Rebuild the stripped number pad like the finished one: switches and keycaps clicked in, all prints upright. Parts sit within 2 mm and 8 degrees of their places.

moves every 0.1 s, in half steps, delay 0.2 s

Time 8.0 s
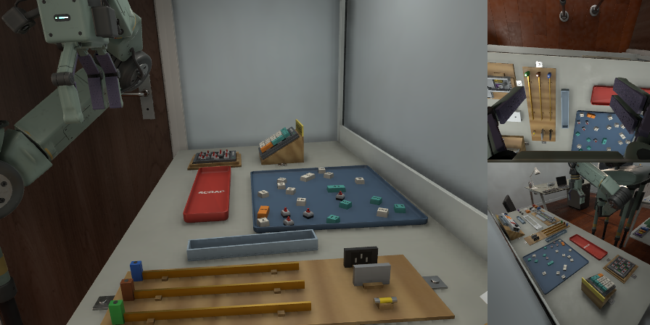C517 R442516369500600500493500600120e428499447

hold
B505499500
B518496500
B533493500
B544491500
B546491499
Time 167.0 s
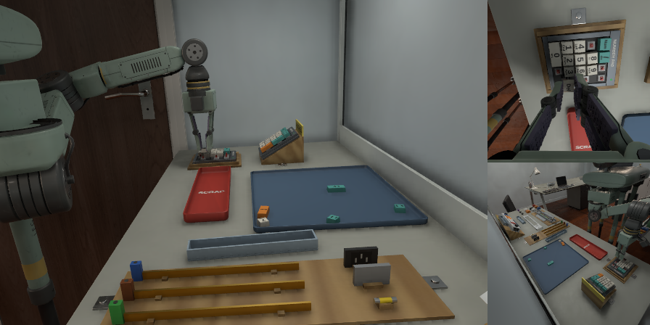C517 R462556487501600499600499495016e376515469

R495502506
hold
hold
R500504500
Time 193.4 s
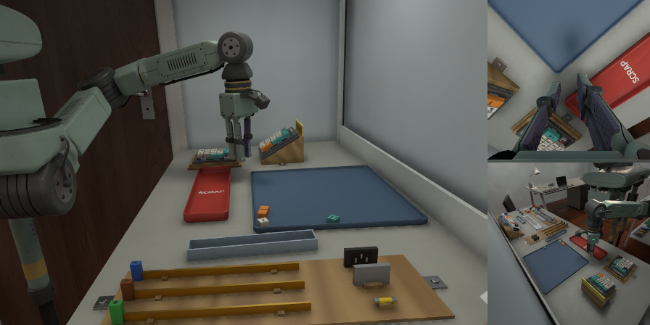C517 R492555453500600501430500429025e406514472

R556500411500562500500
R556500411498562500500
R556500411498562498500
R557502409500562498500
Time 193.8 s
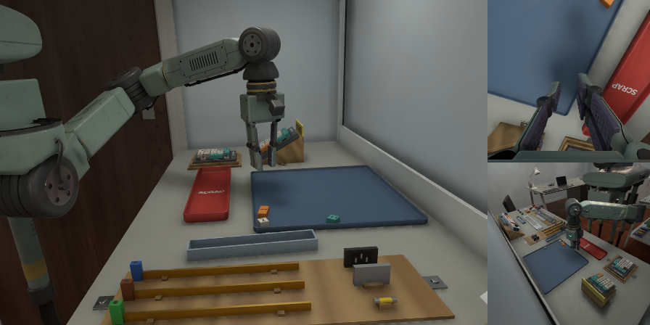C517 R504555433499600501405499470025e425516469

R556502413500560500500
R558504411500562500500
R558510411498560498500
R554514415498556498500
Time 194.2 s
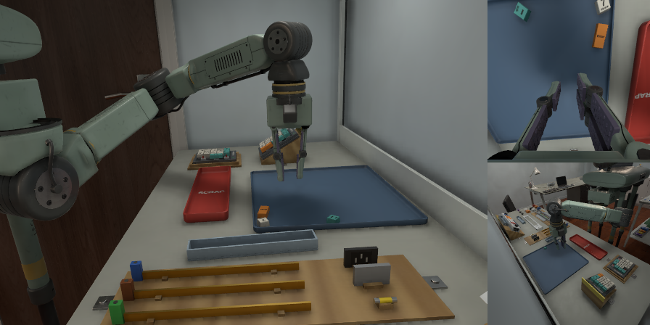C517 R517555413499600501401499516025e444517462

R547518426500548498500
R537520441500536498500
R523516464500522500500
R512510483500510500500
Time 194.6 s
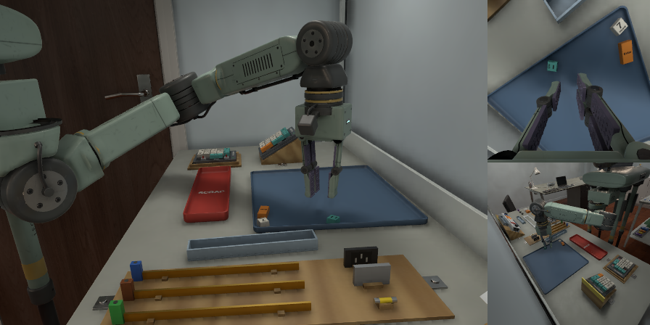C517 R528558394500600500417499556025e461520450

R505504494498504498500
hold
hold
R500500500
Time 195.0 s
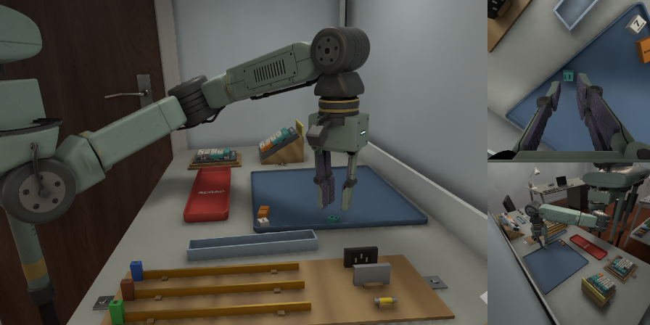C517 R532561389500600500424500565025e465522446

R500502500
R502508502
R502516502
R502520500
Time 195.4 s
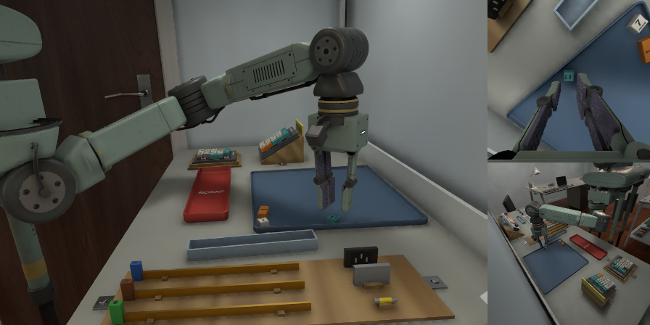C517 R532561389500600500424500565025e465522447

R500522500
R500514500500502500500
R500506500
R500502500
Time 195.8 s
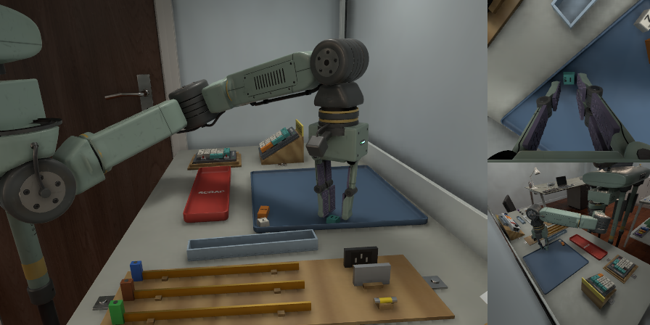C517 R532565389500600500424500565025e465524447

R500502500500500500475
hold
hold
hold
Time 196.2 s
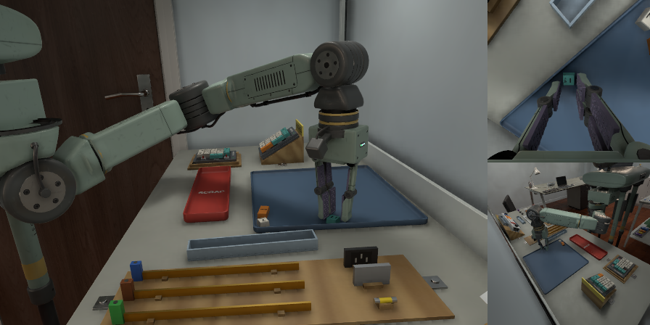C517 R532566389500600500425500566021e465524447

hold
hold
hold
hold
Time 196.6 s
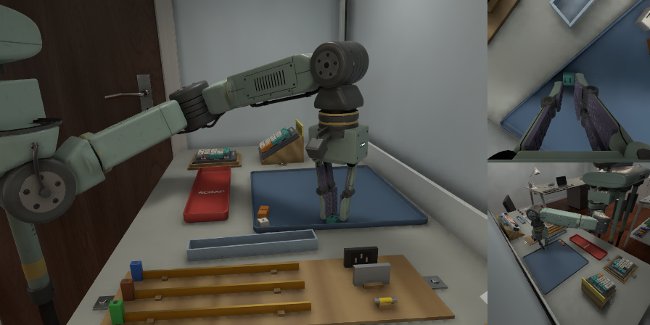C517 R532566389500600500425500566016e465524447

R500486500
R500474502500498500500
R497468506500494500500
R493468511500486500500
R484470527500466500500
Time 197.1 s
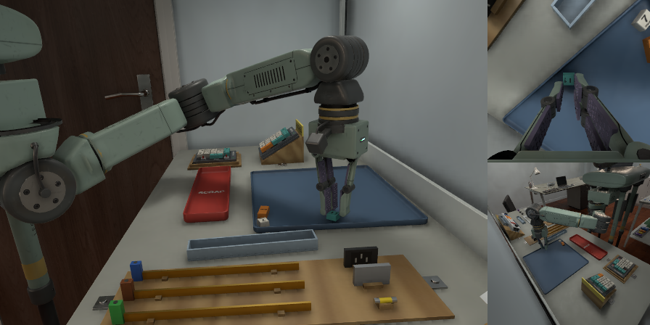C517 R532563390500600500424500565016e465523447

R474474544500448500500
R467482555500436500500
R464488561500428502500
R464494563500424502500
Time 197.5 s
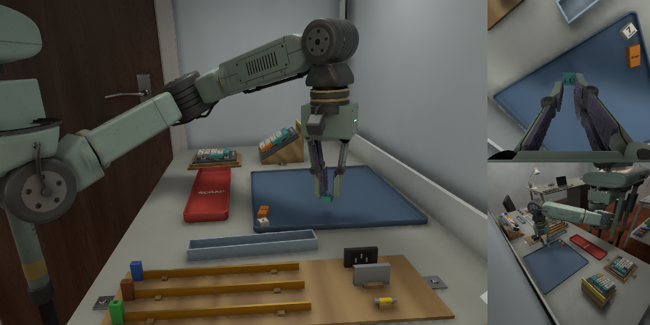C517 R529557395501600500411501546016e460519450

R464498563500424500500
R464500561500426500500
R464500561500426500500
R464500561500426502500
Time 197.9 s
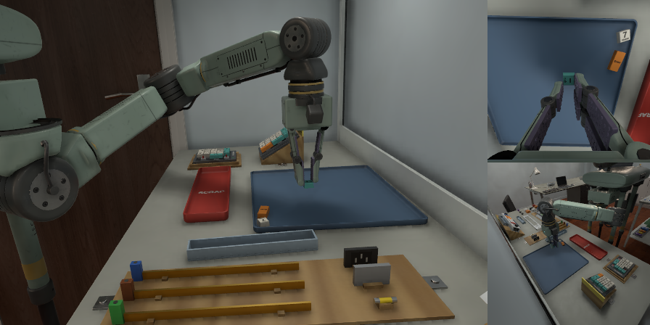C517 R521555409500600500400500491016e448515458

R464500561500426502500
R464500561500426500500
R464500561500426500500
R464500561500426500500e446498517
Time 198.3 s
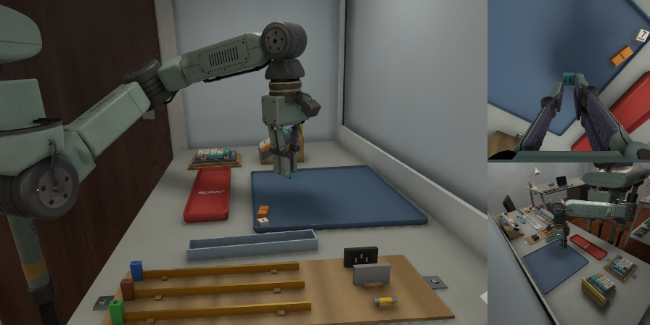C517 R513555423500600500421500438016e435512464

R462500563500426500500e448506517
R464500561500428500500e449498511
R464500561500426500500e449494507
R464500559500426502500e457512514
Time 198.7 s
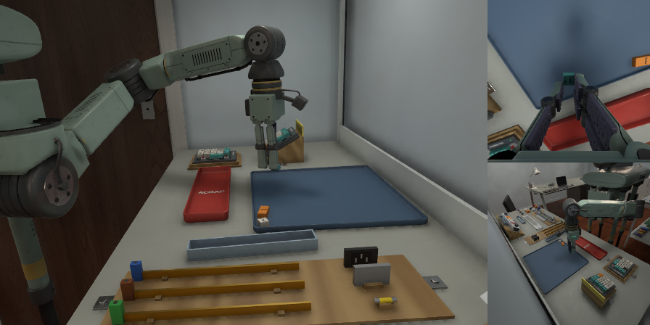C517 R505555436500600500466500406016e422511468

R464500559500428502500e457512512
R464500563500426500500e451498504
R464500561502426500500e457512508
R464500561502426500500e461514509
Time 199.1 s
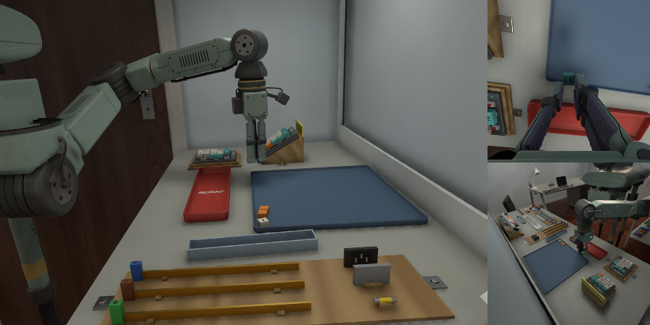C517 R497555450500600499522499403016e411512471

R464502561500426500500e458502502
R464500561500426500500e458488494
R464500561500426500500e460490494
R464502559500428500500e468512503
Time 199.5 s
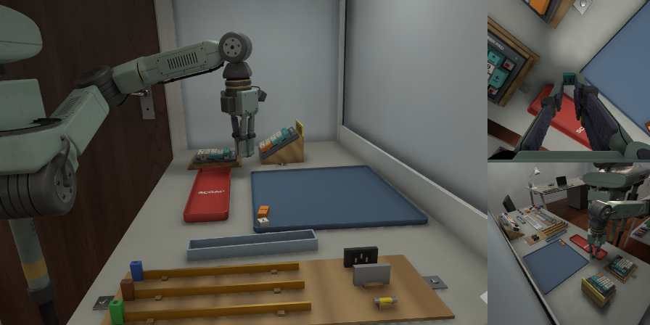C517 R490555463500600500571500430016e401513472

R464506559500430500500e471518505
R469510551500444500500
R476508542500456502500
R486506525502474502500
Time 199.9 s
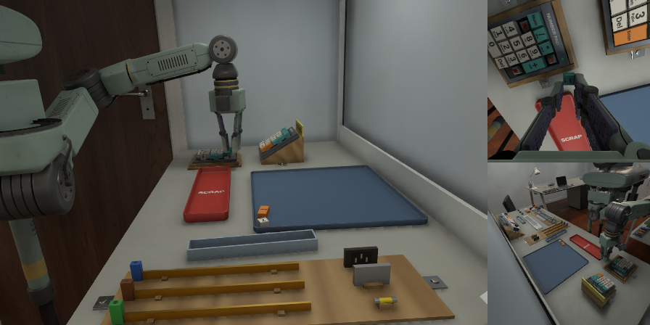C517 R482556477501600500597499478016e393514472

R493504511502488500500
R498502504
R500500502500498500500
R500500500
